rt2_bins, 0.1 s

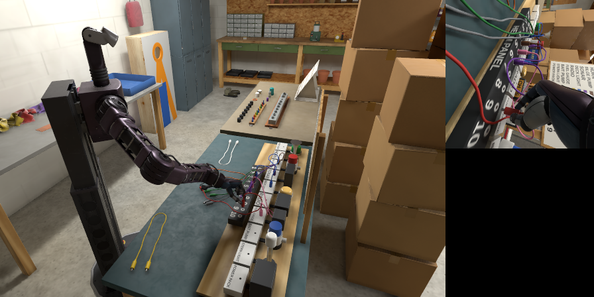R 502 -401 87, 27 -72 -64, 94 34 2, 2, tips 14 30 104, 13 50 105, 6 38 53, -9 36 47, -18 35 43. Base. Camera 136 -1191 838, 29 82 -50, 94 -35 -2

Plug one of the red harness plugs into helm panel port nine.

0 128 128 126 129 127 128 255 128 128 128 128 128 128 128 128 128 128 128 128 128 128 128 128 128 128
